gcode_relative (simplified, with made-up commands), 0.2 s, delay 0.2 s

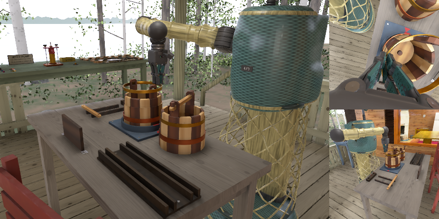R 524 -277 995, 0 0 -100, 100 -4 0, 5. Base. Camera 1326 687 1271, -63 -71 -32, -75 66 1

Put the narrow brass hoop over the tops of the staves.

G91 G1 X0.4 Y0.7 Z-11.0 A0.0 B0.0 C0.0 S0.0
